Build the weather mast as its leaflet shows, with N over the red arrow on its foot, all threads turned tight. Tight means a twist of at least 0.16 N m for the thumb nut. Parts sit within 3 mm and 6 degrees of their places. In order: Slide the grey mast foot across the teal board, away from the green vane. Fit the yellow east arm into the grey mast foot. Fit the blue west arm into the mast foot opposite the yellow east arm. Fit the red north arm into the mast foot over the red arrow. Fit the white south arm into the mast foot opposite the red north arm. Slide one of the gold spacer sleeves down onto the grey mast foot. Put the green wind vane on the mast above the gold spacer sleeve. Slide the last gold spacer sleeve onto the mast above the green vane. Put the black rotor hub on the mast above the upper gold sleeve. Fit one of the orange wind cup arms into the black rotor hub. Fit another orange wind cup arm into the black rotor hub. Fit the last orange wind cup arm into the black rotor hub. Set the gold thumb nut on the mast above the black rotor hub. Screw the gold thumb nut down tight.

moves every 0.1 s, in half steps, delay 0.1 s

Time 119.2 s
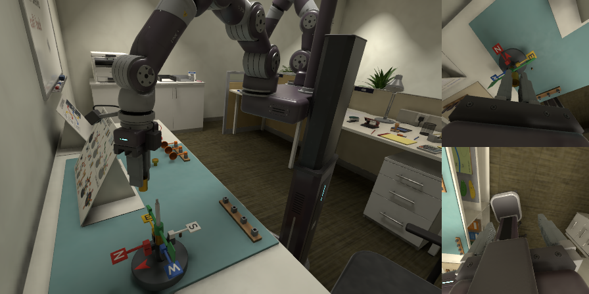C523 R550548563501600499564500577094e580432541 L465565357497600497517504599018e499462401

L545510478505492495500
L517524491502496498500
L504520501
L501508504
hold
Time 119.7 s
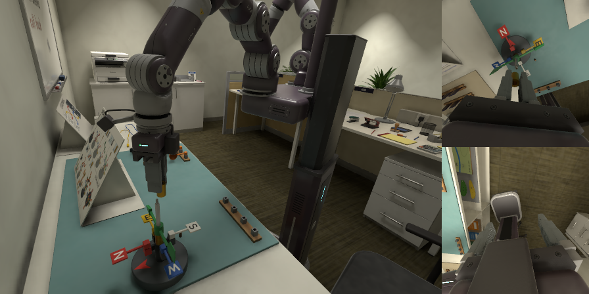C523 R550548562501600500564500577094e580432541 L472568353500600499511501599018e501465398

hold
hold
hold
hold
hold
hold
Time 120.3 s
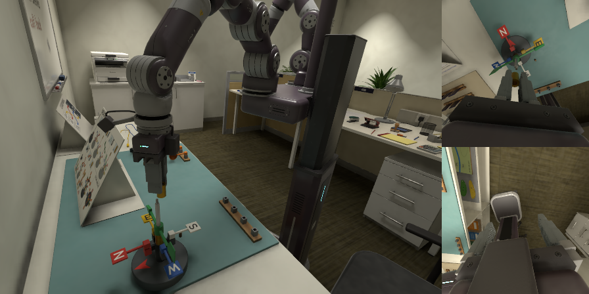C523 R550548563501600499564500577094e580432541 L472568353500600499511501599018e501465397

L500498502
L496502503
L492504503500502500500
L490502504
L490502502
L492504501
L494506503
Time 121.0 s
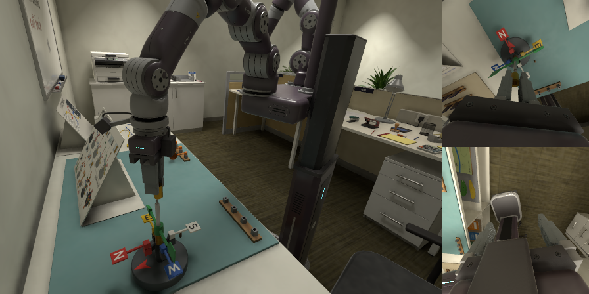C523 R550548563501600499564500577094e580432541 L470569354500600499512501599018e499467397

L498508502
L500508502
L500508502
L500510502
L500510502
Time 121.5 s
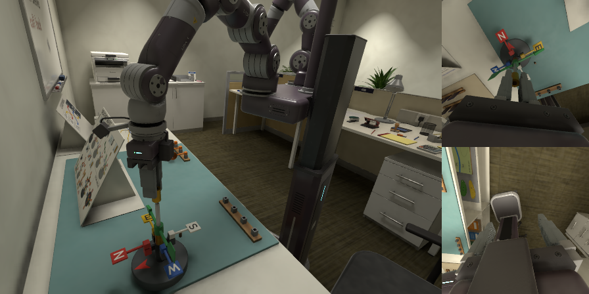C523 R550548563501600499564500577094e580432541 L469572354500600499512501599018e499468397

L502508502
L502508502
L502510502500502500500
L500510502
L500506502
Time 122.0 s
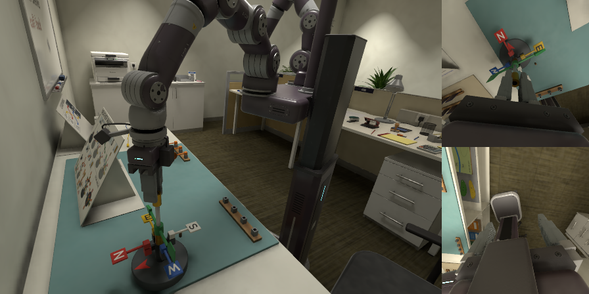C523 R550548563501600499564500577094e580432541 L469575354500600499513501599018e498470396

hold
hold
hold
L500516502
L500536502
L500546500
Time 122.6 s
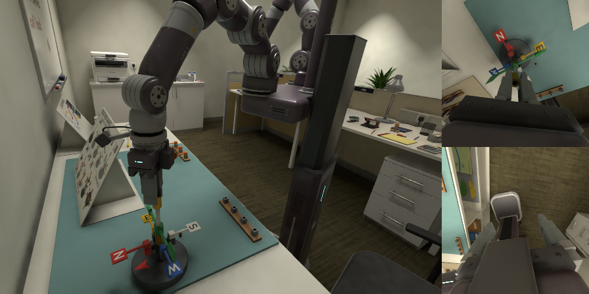C523 R550548563501600499564500577094e580432541 L469577354500600499513501599018e498472396

L500542500
L500536500
L500532502
L500518502
hold
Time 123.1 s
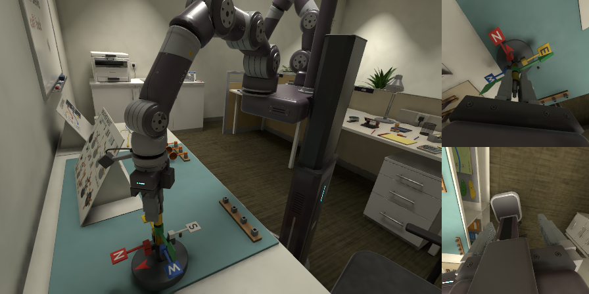C523 R550548563501600499564500577094e580432541 L469589354500600499513501599018e496480393

hold
hold
L500498500500500500515
hold
hold
